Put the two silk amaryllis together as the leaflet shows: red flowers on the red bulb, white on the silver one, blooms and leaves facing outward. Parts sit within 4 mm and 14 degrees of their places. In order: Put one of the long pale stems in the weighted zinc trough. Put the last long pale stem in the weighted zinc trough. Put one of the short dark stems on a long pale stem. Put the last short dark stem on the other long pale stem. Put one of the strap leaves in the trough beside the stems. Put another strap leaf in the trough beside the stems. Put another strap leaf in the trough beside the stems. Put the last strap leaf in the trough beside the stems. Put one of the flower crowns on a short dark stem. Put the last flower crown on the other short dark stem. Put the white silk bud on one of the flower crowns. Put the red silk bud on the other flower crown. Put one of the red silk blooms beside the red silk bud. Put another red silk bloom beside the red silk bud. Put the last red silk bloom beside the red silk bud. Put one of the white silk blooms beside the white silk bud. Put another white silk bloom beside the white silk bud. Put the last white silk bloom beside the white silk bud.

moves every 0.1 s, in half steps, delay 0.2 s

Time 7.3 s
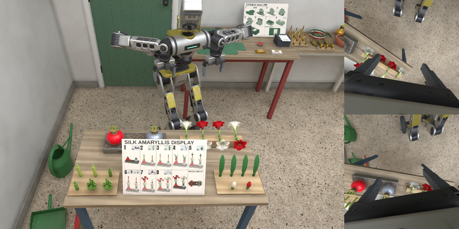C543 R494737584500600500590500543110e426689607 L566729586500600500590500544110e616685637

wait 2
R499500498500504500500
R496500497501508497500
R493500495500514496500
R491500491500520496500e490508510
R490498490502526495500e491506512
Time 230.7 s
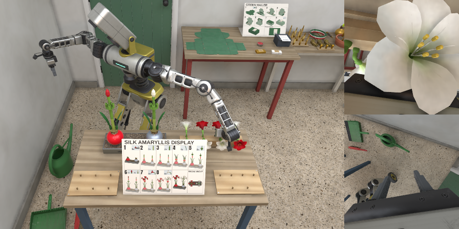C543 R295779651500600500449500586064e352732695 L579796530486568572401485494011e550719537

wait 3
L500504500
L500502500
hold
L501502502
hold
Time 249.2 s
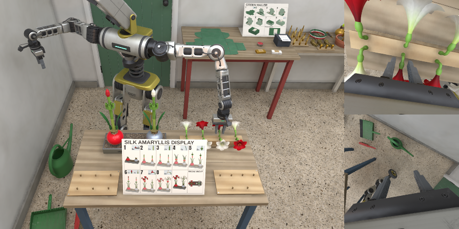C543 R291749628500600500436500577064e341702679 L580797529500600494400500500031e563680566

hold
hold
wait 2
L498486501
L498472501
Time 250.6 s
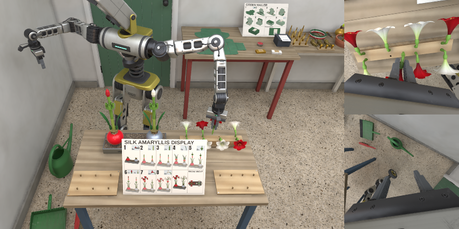C543 R291749628500600500437500577064e341702679 L560776518498600496412500548011e562669571

L394444449500560500500e501512486
L392446450502562499500
L391446453500564500500
L390450458500566500500
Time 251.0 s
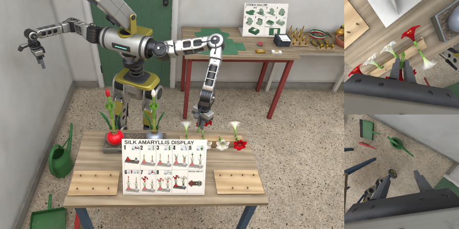C543 R291749628500600500437500577064e341702679 L541765509497600497438500579011e562671568

L389450461499566498500
L386450463499566498500
L386452468500566500500
L385452470500566500500
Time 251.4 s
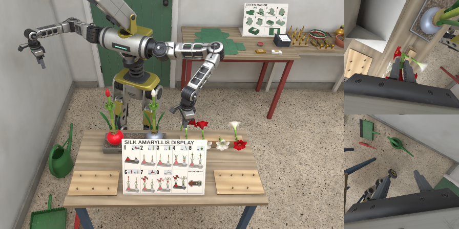C543 R291749628500600500437500577064e341702679 L514753499497600498489501599011e561679556

L383452476499568498500
L384452480499568498500
L384452485499568498500
L382452490499568498500e412544405
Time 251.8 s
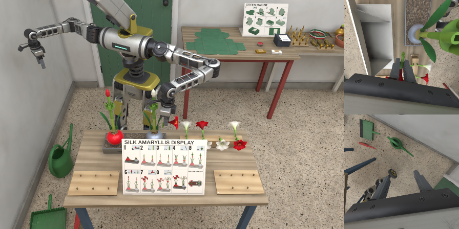C543 R291749628500600500436500577064e341702679 L489742494497600499538502592011e552694537

L381452493499568498500e405526411
L382450497498568501500e403500421
L380450503498566501500e404470430
L380448507498564501500e405440441
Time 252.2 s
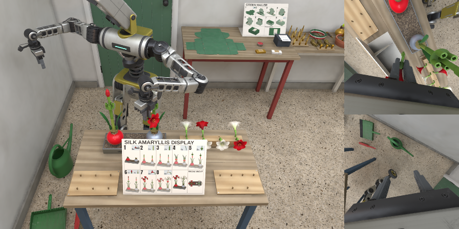C543 R291749628500600500436500577064e341702679 L464732493498600500579502562011e532700518

L381446509498564501500e404426451
L385446511498560501500e403422465
L393450514498554501500e404436476
L405452514498546501500e412454485
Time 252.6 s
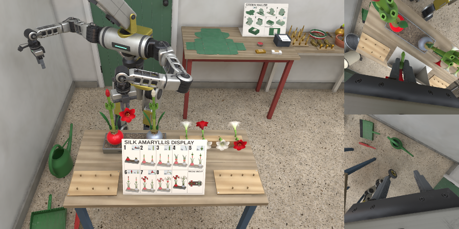C543 R291749628500600500437500577064e341702679 L439720495498600500598502521011e511686507

L428468510499528503500e434466493
L451482507501510502500e456470499
L477492504e478480501
hold
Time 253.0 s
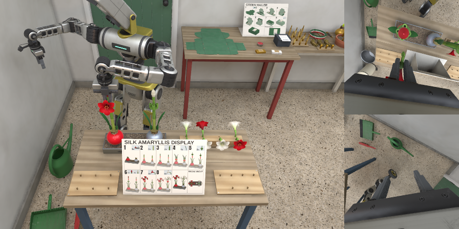C543 R291749628500600500436500577064e341702679 L425714497498600500600502503011e497677505

hold
hold
L500502512
L499506523
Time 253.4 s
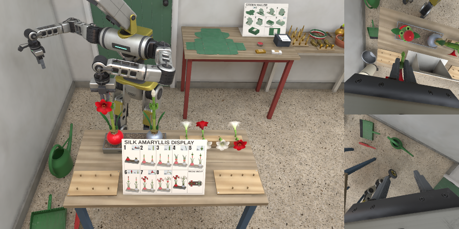C543 R291749628500600500436500577064e341702679 L425714497497600500600503504011e496676505

L500512532
L499516535
L498518529
L499520519502502499500
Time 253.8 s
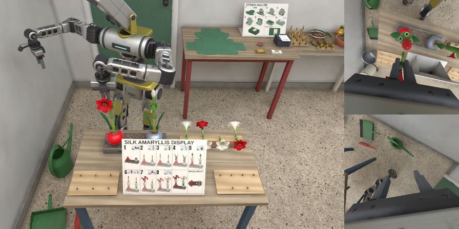C543 R291749628500600500437500577064e341702679 L425717504497600500600503504011e497677505

L500522509
L501522502
L500522500
L500522500
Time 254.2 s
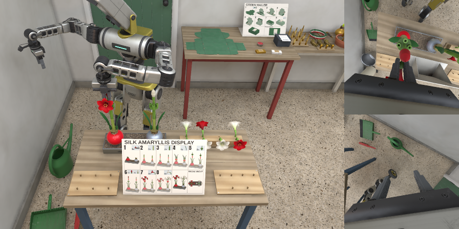C543 R291749628500600500436500577064e341702679 L425721505498600500600502503011e497679505

L500520500
L500514500
L500508500
hold
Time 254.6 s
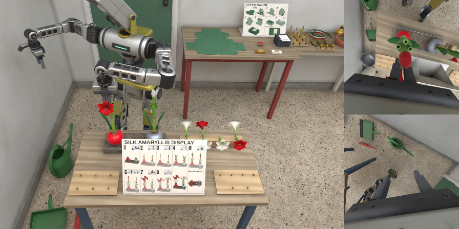C543 R291749628500600500436500577064e341702679 L425725506498600500600502503011e497681505

hold
hold
L500500500500500500527
hold
hold
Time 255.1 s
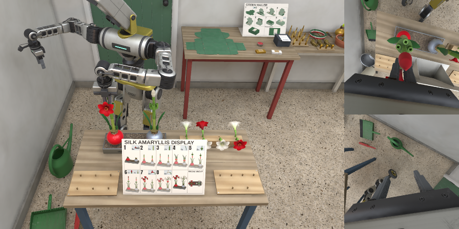C543 R291749628500600500437500577064e341702679 L425725506498600500600502503026e497682505

hold
L500492500
L500476500
L498458501
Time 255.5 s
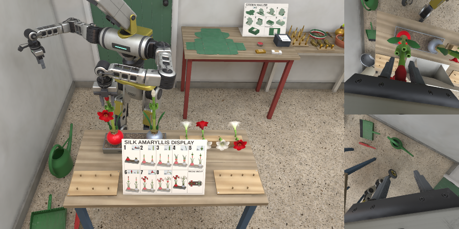C543 R291749628500600500437500577064e341702679 L425725506498600500600502503038e497681505

L500444500
L500436500498502501500
L501436497498508501500e497462506
L503444489497522504500e510454510
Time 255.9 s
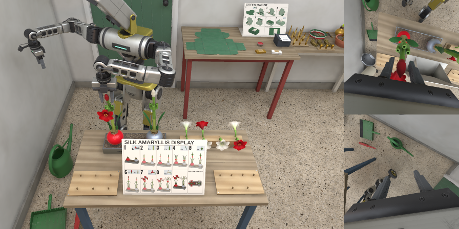C543 R291749628500600500437500577064e341702679 L425715506498600500600502503038e496676505

L510458476496542509500e525472509
L519472464492558514494e540498505
L527488458488566516500e548516503
L536506457486568512500e555526504
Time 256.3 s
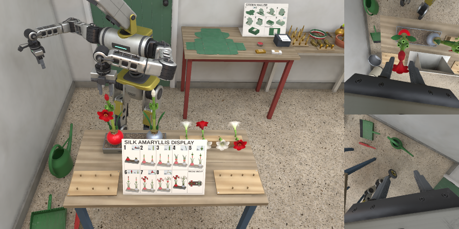C543 R291749628500600500437500577064e341702679 L427704501491600498596508475032e500671507

L544522460483570507500e557526507
L550534463482572501500
L555546467484572495500
L557556471486570492500
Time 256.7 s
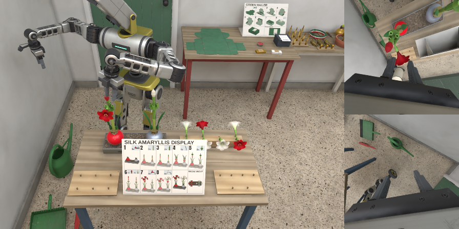C543 R291749628500600500436500577064e341702679 L434707493483598494575509435032e512677509

L562562475485570490500
L565568482484572488500
L567570485484572488500
L567570488486570487500
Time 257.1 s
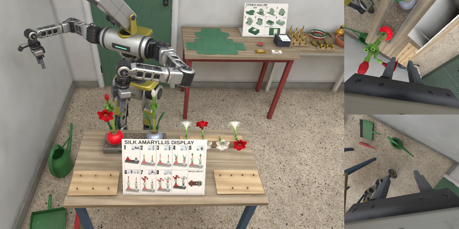C543 R291749628500600500437500577064e341702679 L447719488485599492533497406032e524684512

L566570491486570487500
L568568494488572486500
L570562498491572484500e550508536
L567554501496570481500
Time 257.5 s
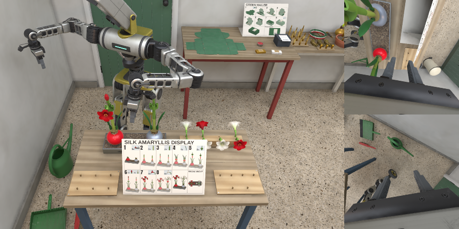C543 R291749628500600500437500577064e341702679 L461734485489599488480486403032e535690519

L563546502502568478500
L557536503507566480500
L548524503509562483500
L534514504508552486500
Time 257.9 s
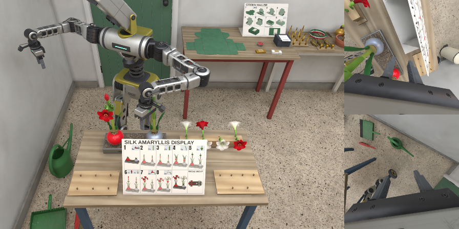C543 R291749628500600500437500577064e341702679 L476746486498600492429493430032e541691524

L520506503505538493500
L509502500503522496500
hold
hold
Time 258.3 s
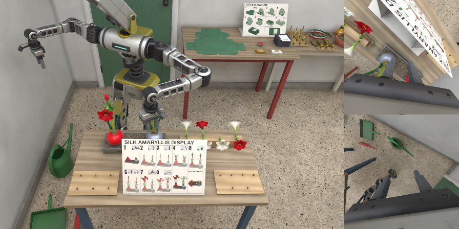C543 R291749628500600500437500577064e341702679 L481748486502600496412500452032e542691525

L498500501500500500500
B498500508
B496500522
L503500501 B493500539
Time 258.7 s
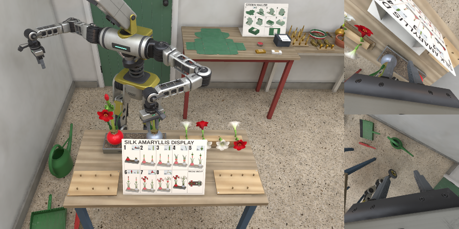C543 R291749627500600500436500577064e341702679 L482748486503600496411501454032e543691526

R501500497 L504500500 B490500552
B488499563
B487499569
R500500500 B487499572
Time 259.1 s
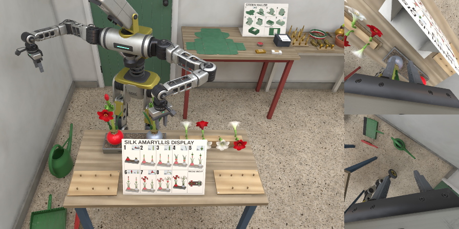C543 R292749611500600500427500569064e333702667 L499748495503600496418501443032e556691545

L500500500 B487499570
B488499565
B489499556
B492500544
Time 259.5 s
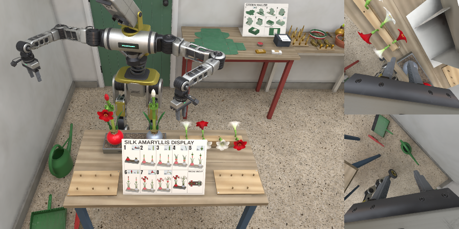C543 R298749582500600500413500550064e326702648 L526748517504600497433501426032e569691575

B495500529
R498500501 L499500498 B498500513
L496500497
hold
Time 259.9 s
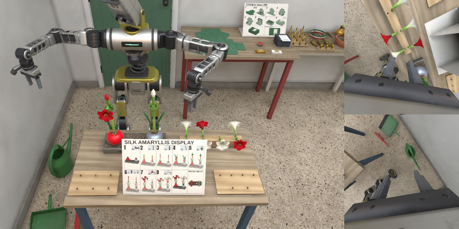C543 R303749571500600500409500542064e324702639 L536748527504600498441500420032e573691589

R501500502
hold
hold
hold
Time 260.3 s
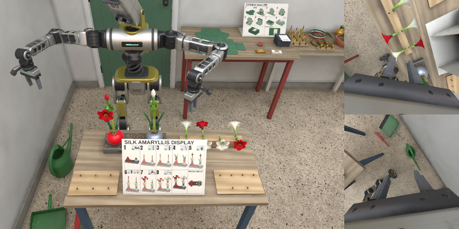C543 R302749571500600500409500542064e324702639 L535748527504600498440501420032e572691588

L504510500500510500500
L513522502500524500500
L527550503500540500500
L541576504498554501500
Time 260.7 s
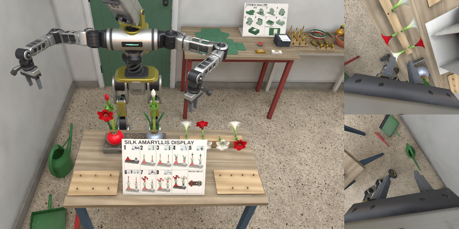C543 R302749571500600500409500542064e324702639 L536750527504600497434501425032e573692589

L553598505498564501500
L558608506497570499500
L556604506497568499500
L549592505497560499500
